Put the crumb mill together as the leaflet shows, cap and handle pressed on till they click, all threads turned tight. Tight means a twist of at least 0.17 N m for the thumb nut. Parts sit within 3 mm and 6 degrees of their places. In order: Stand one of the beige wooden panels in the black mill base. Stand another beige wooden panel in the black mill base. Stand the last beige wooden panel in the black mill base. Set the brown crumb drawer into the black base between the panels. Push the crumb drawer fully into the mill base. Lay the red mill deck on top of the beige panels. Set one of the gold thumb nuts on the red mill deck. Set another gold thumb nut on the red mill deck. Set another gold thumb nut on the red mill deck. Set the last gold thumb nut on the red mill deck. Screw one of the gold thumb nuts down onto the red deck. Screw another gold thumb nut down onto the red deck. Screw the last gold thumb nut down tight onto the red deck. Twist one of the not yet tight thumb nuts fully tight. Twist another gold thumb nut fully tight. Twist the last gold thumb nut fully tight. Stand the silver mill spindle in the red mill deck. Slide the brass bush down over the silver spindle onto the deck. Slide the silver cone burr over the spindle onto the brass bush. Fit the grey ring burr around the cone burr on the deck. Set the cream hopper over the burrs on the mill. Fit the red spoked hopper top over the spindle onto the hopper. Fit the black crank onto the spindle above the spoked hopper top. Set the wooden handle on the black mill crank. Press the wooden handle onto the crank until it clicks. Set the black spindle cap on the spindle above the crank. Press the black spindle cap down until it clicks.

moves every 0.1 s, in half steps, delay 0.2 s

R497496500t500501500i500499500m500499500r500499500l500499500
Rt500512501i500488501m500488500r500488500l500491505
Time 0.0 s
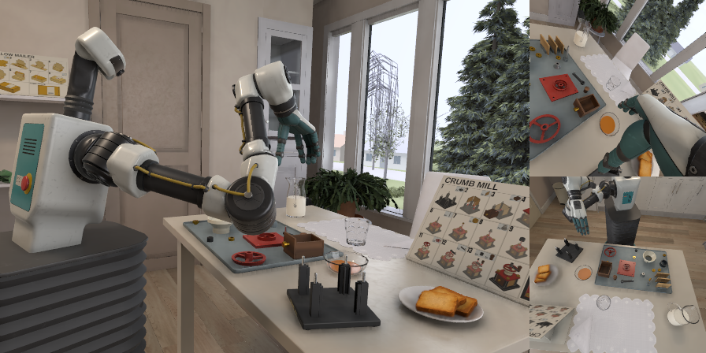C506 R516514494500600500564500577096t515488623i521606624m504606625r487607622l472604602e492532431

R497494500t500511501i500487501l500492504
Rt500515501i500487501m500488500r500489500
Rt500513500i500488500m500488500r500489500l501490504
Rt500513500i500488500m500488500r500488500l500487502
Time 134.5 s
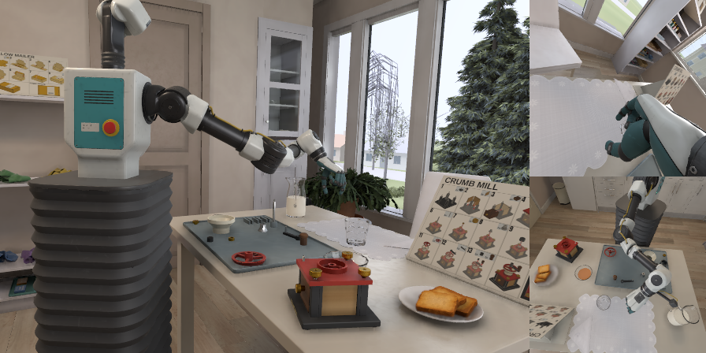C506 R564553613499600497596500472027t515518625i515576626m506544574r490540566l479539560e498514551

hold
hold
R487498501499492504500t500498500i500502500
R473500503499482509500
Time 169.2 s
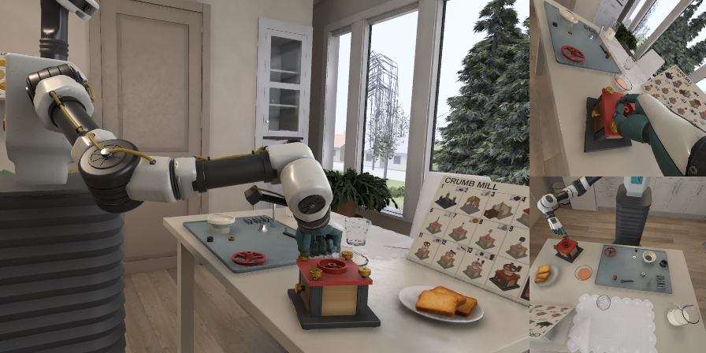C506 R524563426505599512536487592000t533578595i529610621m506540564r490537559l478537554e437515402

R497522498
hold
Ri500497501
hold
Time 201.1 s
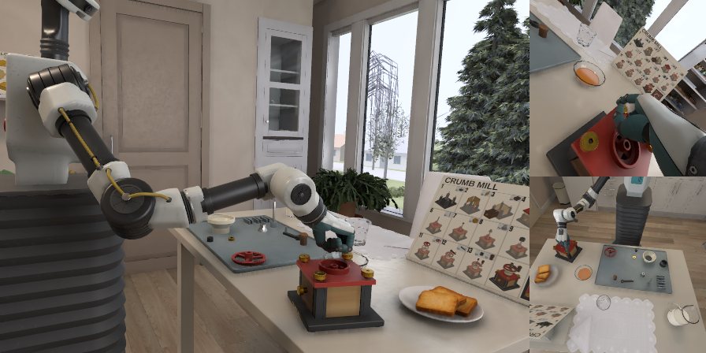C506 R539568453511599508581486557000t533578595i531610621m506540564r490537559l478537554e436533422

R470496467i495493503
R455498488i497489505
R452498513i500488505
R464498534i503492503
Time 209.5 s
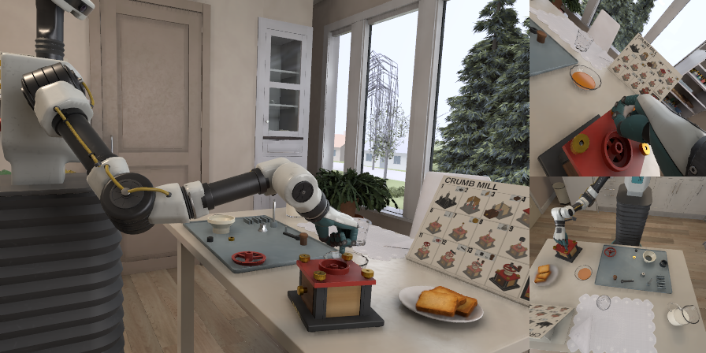C506 R540565452514598511579482558000t533577595i531587626m506540564r490537559l478537554e438532423

R503460507i498507496
R493464500i502494503
Ri503490505
Ri502491504
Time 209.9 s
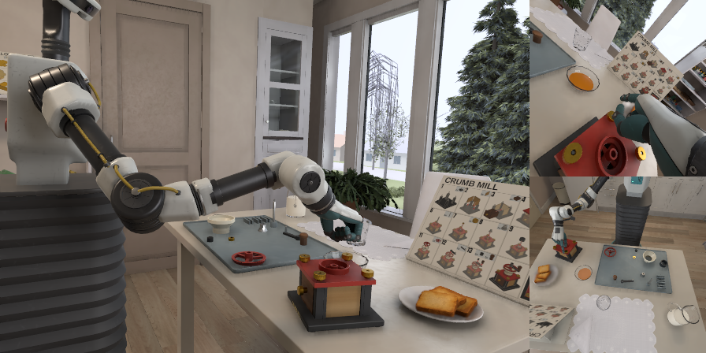C506 R542561453511599508581486557000t533578595i526623616m506540564r490537559l478537554e440531423

Ri500495502
Ri500497501
hold
hold
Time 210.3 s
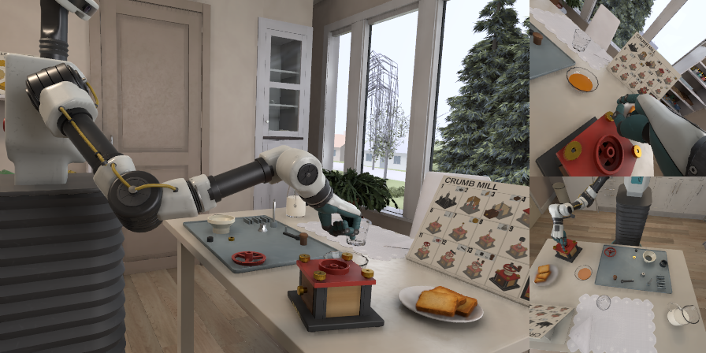C506 R541559453511599508581486557000t533578595i529612621m506540564r490537559l478537554e440530423

R497496500
R497498500
hold
hold
hold
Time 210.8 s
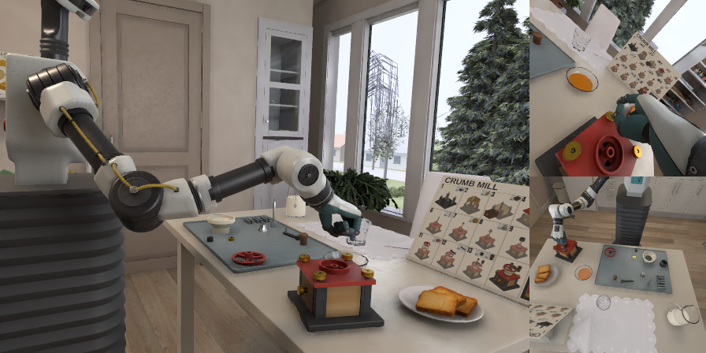C506 R541559453511599508581486557000t533578595i529610622m506540564r490537559l478537554e440530423

Rt500499502i499499500m500500501
Rt499485515i498499501m500499512r500501501
Rt493453531i496498502m499510540r500501503l500500501
Rt488426528i496496503m500541557l500501503
Rt486428514m500564547r500502505l501500503
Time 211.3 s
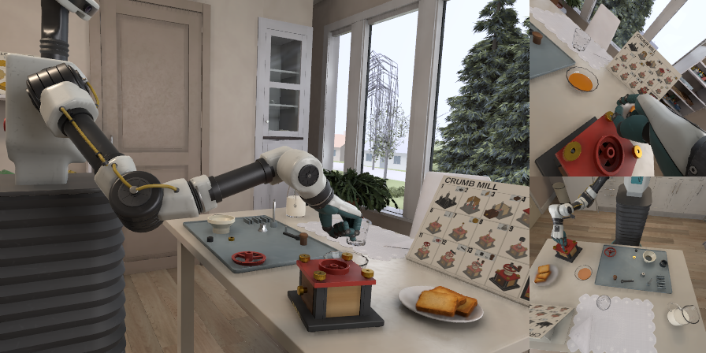C506 R541559453511599508581486557000t532571603i528610622m506539571r490537559l478537554e440530423

Rt488451500i498497501m501557523r500501504l500501504
Rt492475495m502533503
Rt496490497m501512499r500501502l500501502
hold
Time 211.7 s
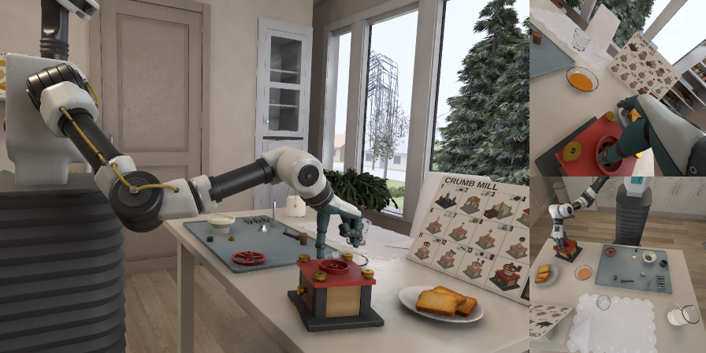C506 R541559453511599508581486557093t518494625i524605624m506599626r490539564l478538558e440530423

Rr500501501
Rt500505501i500496501m500495500
R499496504500498500500t500517501i500484501m500487500
R503496507499494502500m500487500
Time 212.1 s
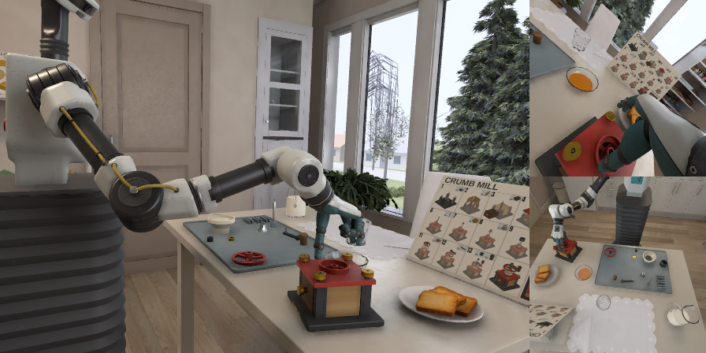C506 R541559453511599508581486557096t515488623i524605624m506606625r490540566l478539560e440530423

R506496509498492503500t500513500i500488500m500487500
R508496510498492503500t500513500i500489500m500487500
R506496512498492503500t500508500i500488500m500488500
R506494512497490505500t500508500i500494500m500489500
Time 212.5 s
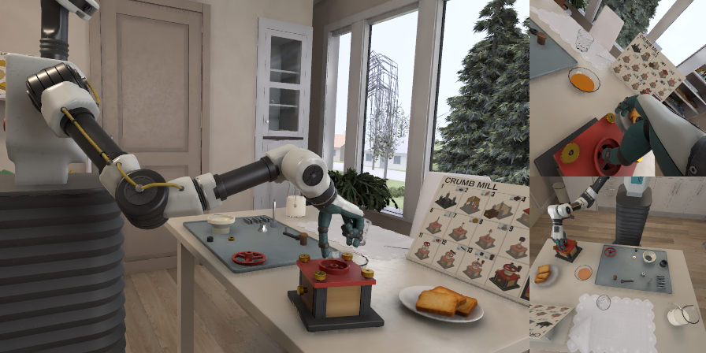C506 R542559453510599507579488560071t515505624i524590625m506592625r490540566l478539560e442530425

R508494513495490504500t500504500i500495500m500495500
R508494513496490502500t500501500i500499500m500500501
R509496511496488502500t500505500i500496500m500499500r500500499l501501499
R509496511497488505500t500501500i500499500m500499500r500500501l501500500
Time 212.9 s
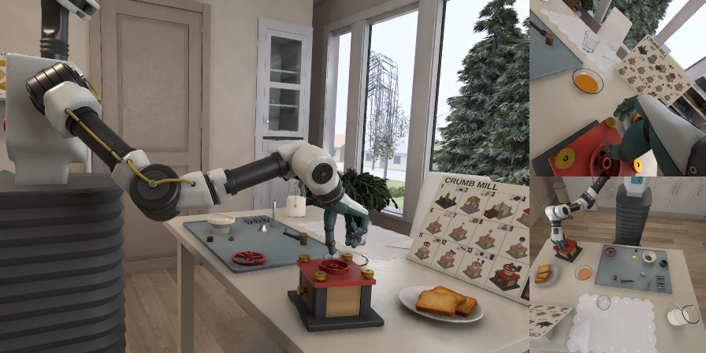C506 R545559456506600505575492566049t515515624i524579625m506579625r490540566l478539560e446527431

R508496513497490505500t500506500i500496500m500495499r500500499l500500499
R506494512496490502500t500499500i500501500m500499500r500500501l500500501
R505496511496492502500i500501500
R506496509496492502500
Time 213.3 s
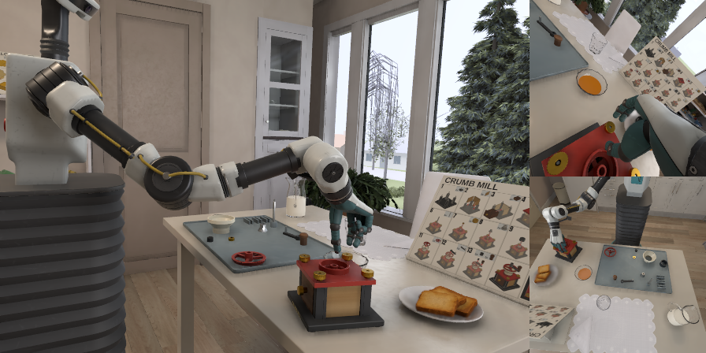C506 R547559459503600503569496572043t515518624i524576626m506577625r490540566l479539559e451523437

R503496510496492502500
R503494510496494502500
hold
hold
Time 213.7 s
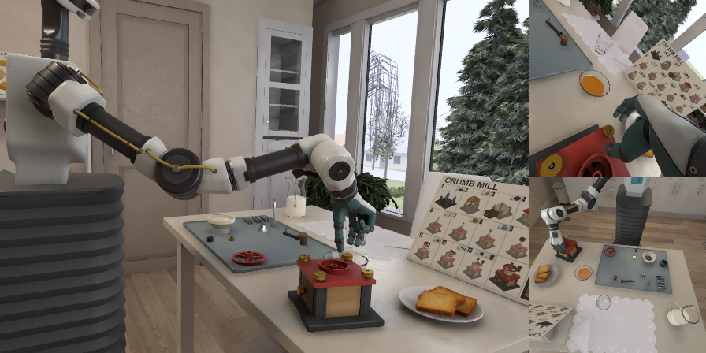C506 R548559460501600501565499576046t515516624i524578625m506578625r490540566l479539560e455519442

hold
hold
hold
R496494499
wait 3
R496506502500498500500t500505500i500495500m500495500
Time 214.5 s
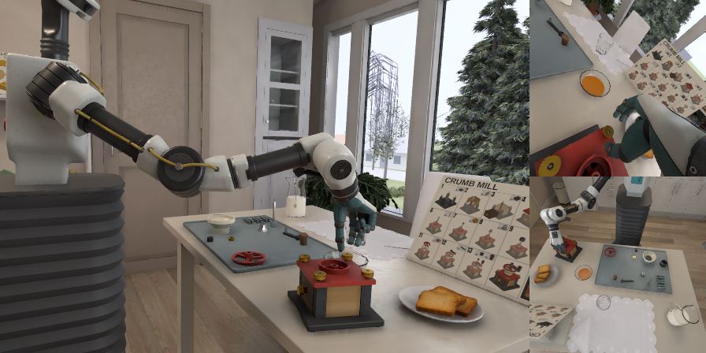C506 R549559460500600500565500576046t515516624i524578625m506578625r490540566l479539560e456518443

R496516502
R496522502i500495500m500495500
R494522501t500504500i500495500m500495500
R496518502t500504500i500495500m500495500
R496510502i500495500m500495500
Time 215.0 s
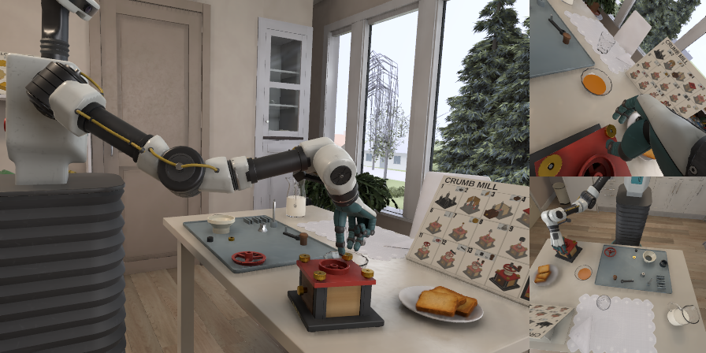C506 R549562460500600500564500577037t515520624i524573625m506573625r490540566l479539560e456518444

Rt500504500i500495500m500495500
Rt500504500i500495500m500495500
Rt500504500i500495500m500495500
Rt500504500i500494500m500495500
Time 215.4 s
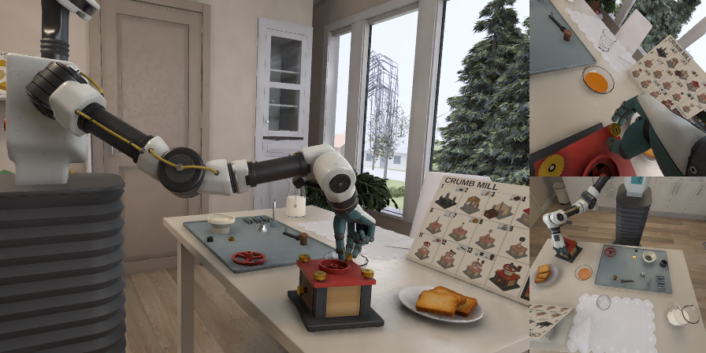C506 R549565461500600500564500577028t515524624i524567626m506567625r490540566l479539560e455519444

Rt500504500i500494500m500495500
Rt499500500i500496500m500499500
Rt501511497i499495498m500495498r500500499l500500498
Rt502523492i498490496m499490495r500500497
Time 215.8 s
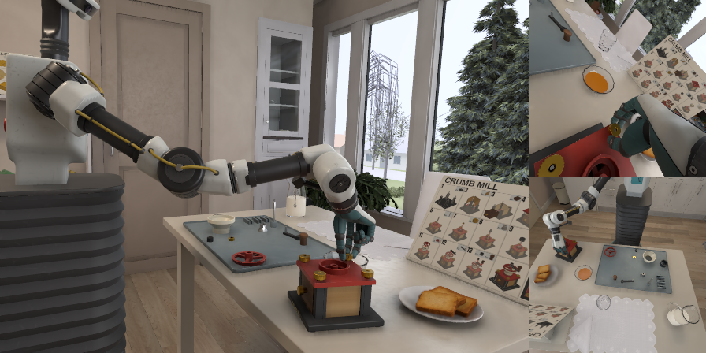C506 R549565461500600500564500577019t515528625i524562626m506562626r490540566l479539560e455519444

R496498499500506500500t503532488i497486494m499486493l501500497
R497496500500530500500t502527490i498487495m499488494r500500497l501501497
R497496500500556500500t501521493i498489496m500489495r500500497
R497496500500572500500t502524492i498488496m500488495r500500497l501500498
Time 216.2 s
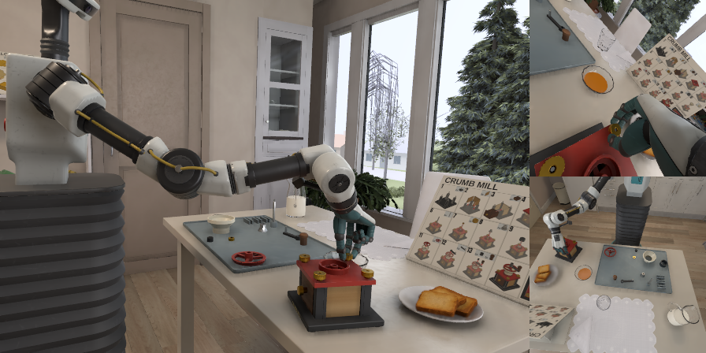C506 R548565461500600500567500574015t516530624i523560625m506561625r490540564l479539558e455519444

R498496499500576500500t505527490i498487495m500485493r500500497l500500498
R498496499498578499500t508529488i498487495m499482492r500500497l500500498
R498496496498578499500t510529488l500500498
R497496498500578500500t512529488m498481491r500501497l500501498
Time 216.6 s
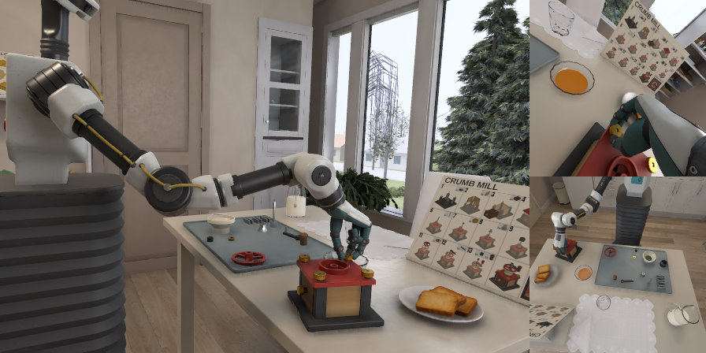C506 R548566461500600501592500539014t510531624i523557625m507563626r490540561l479540555e448529445

R498494496500578500500t515528489l500501498
R498494496497570500500
R496494495497562500500t517527489r500501499l500501498
R496494495497548500500t518528489
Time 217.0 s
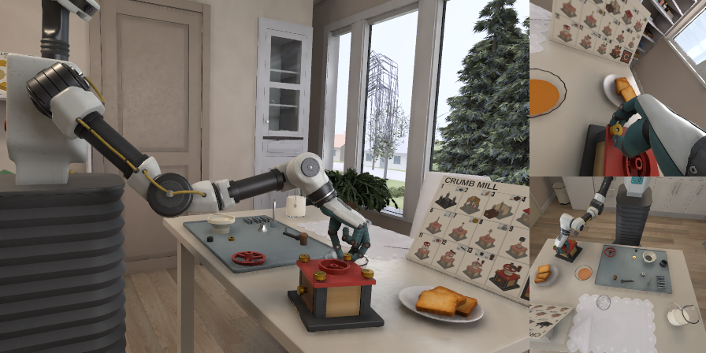C506 R549566461500600501598500479012t506533623i525556624m505563626r490541557l478541552e446533454

R496494495499534502500
R495494494499518502500t520528488m500479490r499501499
hold
Rt522529488r499502499
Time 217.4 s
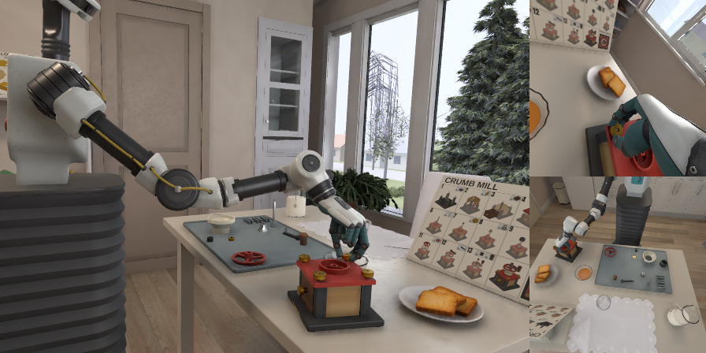C506 R549566462500600501588500452012t506532623i525555624m505564626r490542557l478542551e447531461

hold
Rt514523492i497492496m499483492r500501500
R494494491t493503499i499498499m500494498r500499500
Rt485485504i501502500m500503500
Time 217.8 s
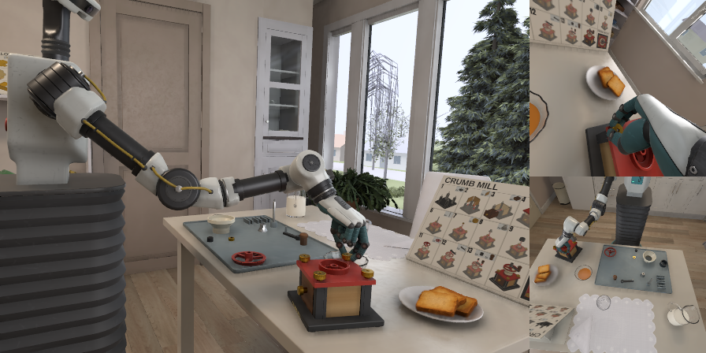C506 R549566462501600500587499451000t526543620i524554624m506563626r490543556l478542551e447530462

R487494494t485483504i501503500m501506500
R487494494499494502500t484482503i501505500m500507500
R487500494499462502500t483475503i500513501m500509500r500500503l501498502
R493506495499426502500t487480501i501514501m500505500r500499503l501498505
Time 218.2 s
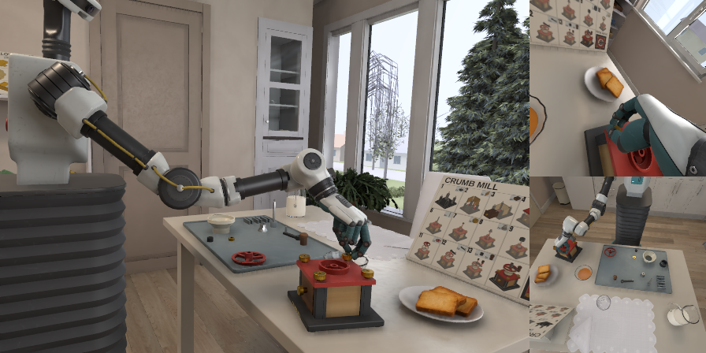C506 R549564461501600500587499450009t522537622i525557624m506565626r490542556l478542550e448530462

R498504499499406502500t498491501i500513501m501503500r500498507l500499504
R500498503500402500500t504501501i499506501m501500500r500500505l499501504
R498494503502402501500t506505501i498500501r500499503l500499505
R497492505502402501500r500500502l501499504
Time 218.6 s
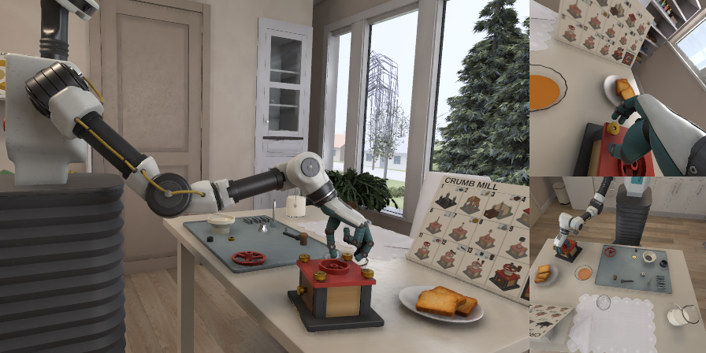C506 R548565460500600499600500500040t509517624i526573625m506572626r490540561l478540555e446533452

R498492503501408498500t502502500i499498500r500500502l501499503
R496496502501412498500r500500502
R496494502503438500500r500500502
R496492502503472500500
